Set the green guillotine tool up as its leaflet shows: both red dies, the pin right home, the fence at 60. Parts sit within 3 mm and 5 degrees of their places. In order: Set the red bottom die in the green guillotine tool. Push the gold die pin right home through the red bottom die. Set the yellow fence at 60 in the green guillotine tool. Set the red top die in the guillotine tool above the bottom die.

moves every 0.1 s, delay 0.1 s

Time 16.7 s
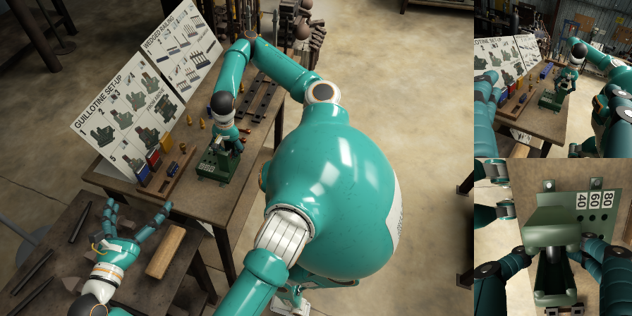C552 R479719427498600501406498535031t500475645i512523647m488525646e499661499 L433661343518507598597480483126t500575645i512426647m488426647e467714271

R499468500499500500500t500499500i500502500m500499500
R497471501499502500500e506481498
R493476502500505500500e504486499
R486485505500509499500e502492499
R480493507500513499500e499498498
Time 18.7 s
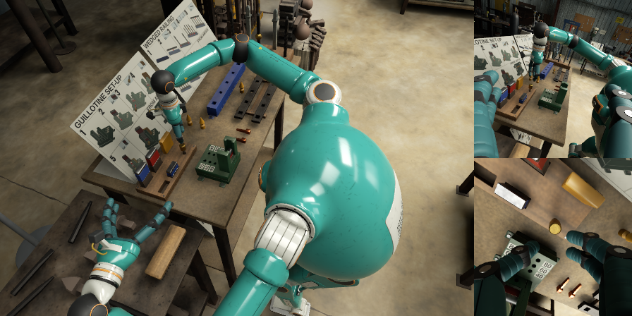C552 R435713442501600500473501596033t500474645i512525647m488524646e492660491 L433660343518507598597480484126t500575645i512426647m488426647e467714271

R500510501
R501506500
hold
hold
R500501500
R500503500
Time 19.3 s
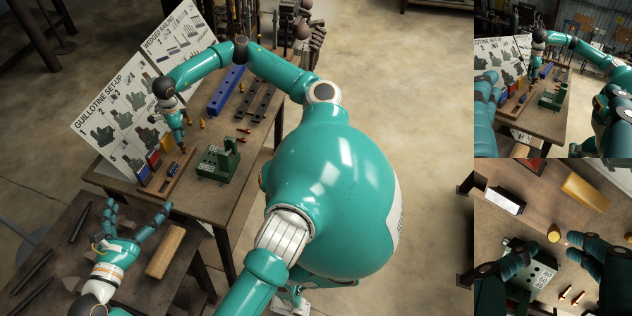C552 R435717442500600500475500597033t500474645i512525647m488524646e492661491 L433660343518507598597480484126t500575645i512426647m488426647e467714271

R500507500
R500510500
R499512500
R499514500
R500513500
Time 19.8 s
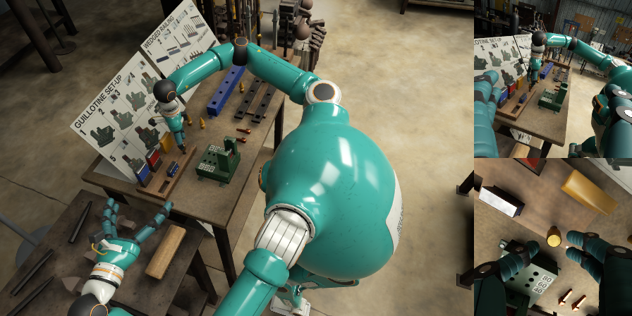C552 R435721442500600499474501597033t500474645i512525647m488524646e492663491 L433660343518507598597480484126t500575645i512426647m488426647e467714271

R500511500
R500508500
R500505500
R500502500
hold
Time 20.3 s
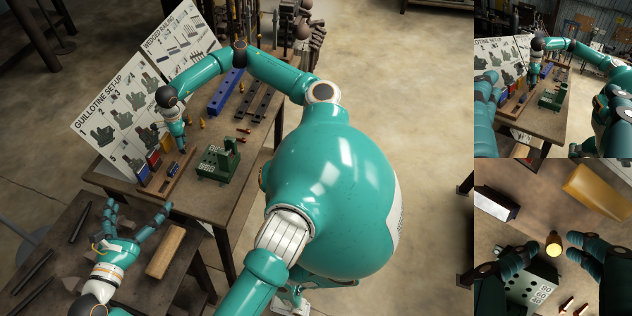C552 R435727442500600499474501597033t500474645i512525647m488524646e492666492 L433660343518507598597480484126t500575645i512426647m488426647e467714271

Rt500504500i500496500m500496500
Ri500495500
Rt500505500i500495500m500496500
Rt500504500i500495500m500495500
Rt500504500i500495500
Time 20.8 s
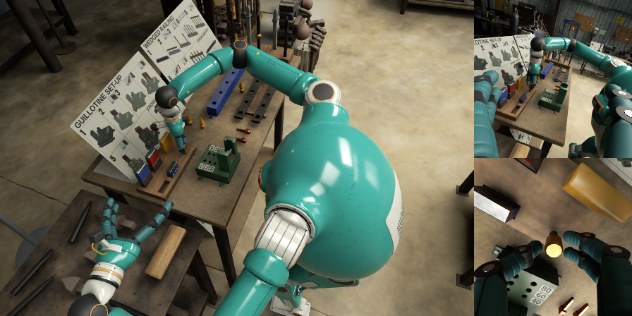C552 R435727442500600499474501597024t500479645i512520647m488520646e492666492 L433660343518507598597480484126t500575645i512426647m488426647e467714271

Rt500504500i500495500m500496500
Rt500504500i500495500m500495500
Rt500504500i500495500
Rt500499500i500495500m500498500
Rt500501500i500499500
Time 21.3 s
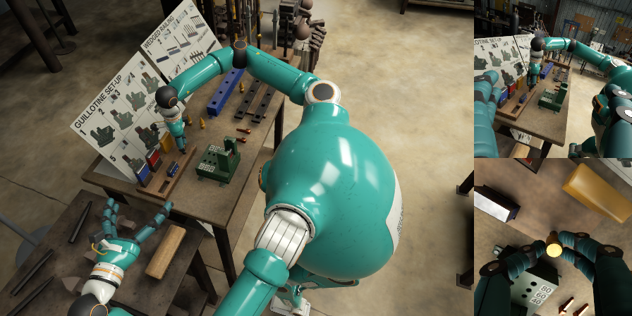C552 R435727442500600499474501597015t500483646i512514647m488515647e492666492 L433660343518507598597480484126t500575645i512426647m488426647e467714271

Rt500509496i500494497m500493497
Rt500518493i500490495m500488495
Rt500516493
R500497500i500489496
R500492499
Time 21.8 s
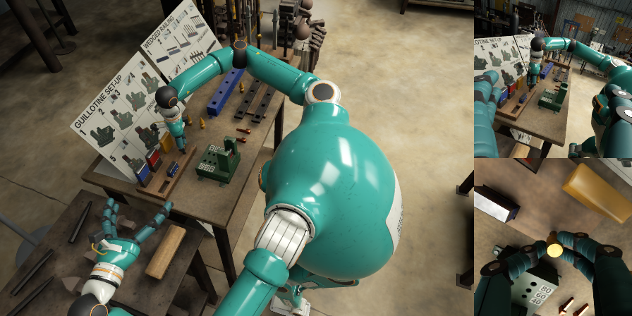C552 R435727442500600499474501597012t500485645i512513646m488514646e492666492 L433660343518507598597480484126t500575645i512426647m488426647e467714271

R500486499i500488495
R500482500t500514494m500488496
R500479500502500503500t500515493i500487494m500487495
R500478499503500506500t500517492i500486494m500486495
R499480498505499509500t500519491i500484493m500485494
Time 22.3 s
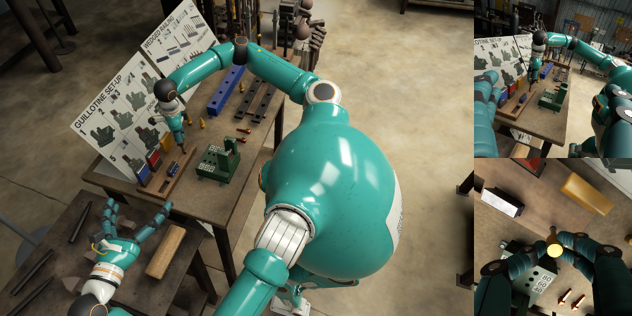C552 R435718442497600501474498597011t500485645i512513646m488514646e492662491 L433660343518507598597480483126t500575645i512426647m488426647e467714271

R499482497506498511500
R499484497507498514500
R499485497508498515500
R499486497508498515500
R499485497508498515500
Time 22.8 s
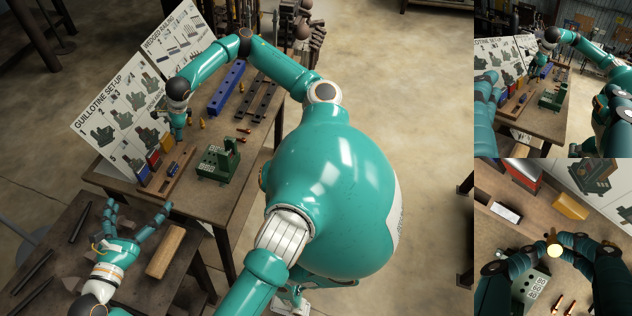C552 R433709441474596513474480594011t500485645i512513646m488514646e495655492 L433660343518507598597480483126t500575645i512426647m488426647e467714271

R499486497508498515500
R499486497508498515500
R499487497508498515500
R499486497508498515500e502489497
R499486497508498515500e501490496
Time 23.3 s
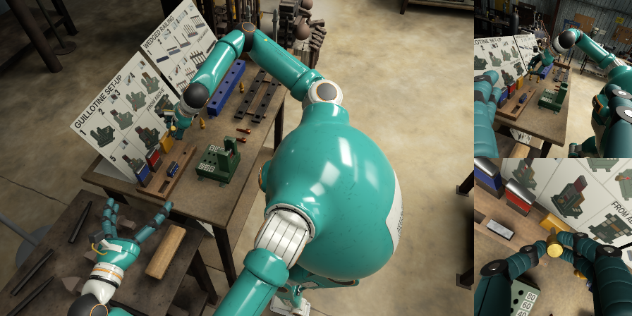C552 R432702440448581525479459589011t500485645i512513646m488514646e497650492 L433660343518507598597480483126t500575645i512426647m488426647e467714271

R499486497508498515500e500493496
R499488497507498513500e500493496
R499490498506498511500
R499492498505498509500
R500496499503499506500
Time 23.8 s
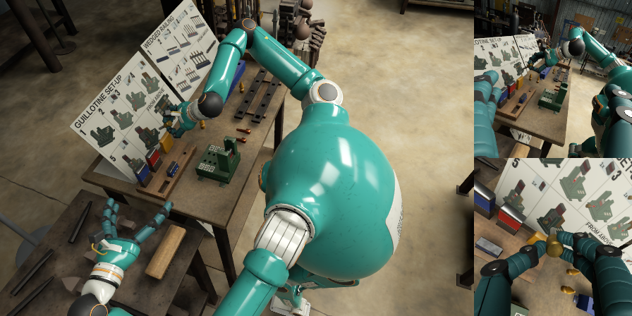C552 R431695439429563532487444582011t500485645i512513646m488514646e498646490 L433660343518507598597480483126t500575645i512426647m488426647e467714271

R500497500
hold
hold
hold
B498499500
B492495501
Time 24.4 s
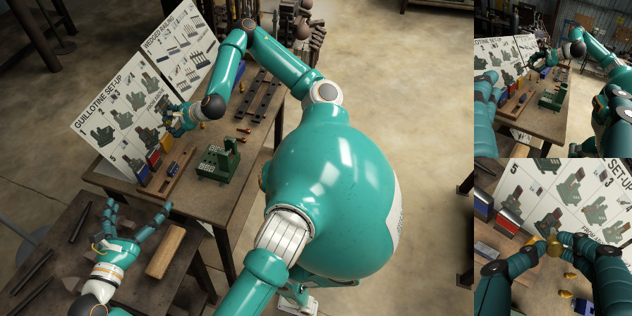C552 R431694439427559533489442581011t500485645i512513646m488514646e497646490 L433660343518507598597480484126t500575645i512426647m488426647e467714271

B483491502
B474486502
B467481503
R502499500 B460476504
B454473505
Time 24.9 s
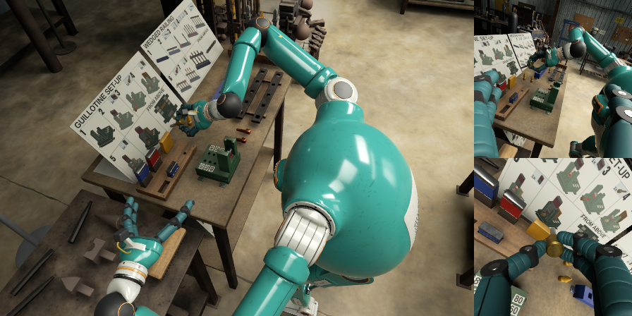C552 R445694439426560532488442580011t500485645i512513646m488514646e508646491 L447661344517507598597480484126t500575645i512426647m488426647e479714272

B448471505
B444469505
B442467506
B441466506
B441466506
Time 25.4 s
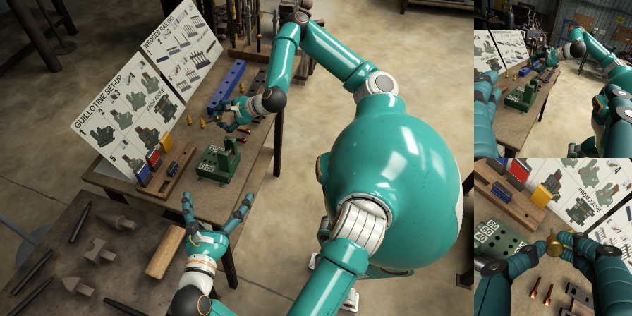C552 R477694442426559531487442580011t500485645i512513646m488514646e538646495 L482660346515507599597480486126t500575645i512426647m488426647e514714275

B442467505
B445468505
B449470505
B454474505
B460478504
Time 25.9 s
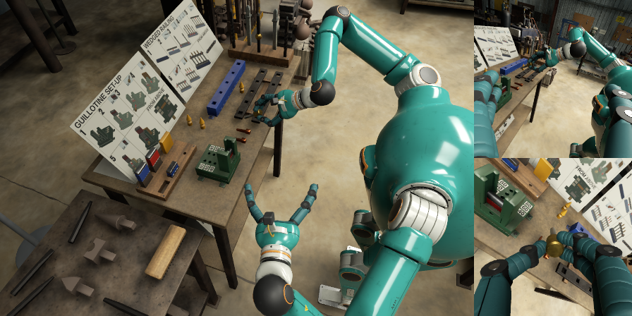C552 R510694446425559529485442580011t500485645i512513646m488514646e571646500 L517660350513507599597480488126t500575645i512426647m488426647e551714280

B467481503
B474485503
B483490502
B492496501
hold
